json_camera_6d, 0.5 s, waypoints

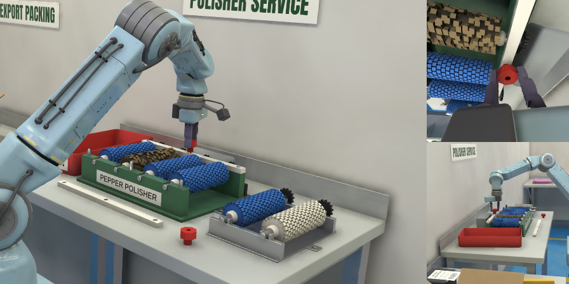R -62 1 1341, -8 97 22, 29 -19 94, 30. Camera 404, 7 -97 -22
{"arm": {"position": [-0.062, 0.001, 1.341], "rotation": [-0.953, -0.136, 0.270, 0.292, -0.192, 0.937], "gripper": 0.030}}

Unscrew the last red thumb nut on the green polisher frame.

{"arm": {"position": [-0.050, 0.001, 1.342], "rotation": [-0.867, 0.050, -0.496, -0.493, -0.231, 0.839], "gripper": 0.001}}
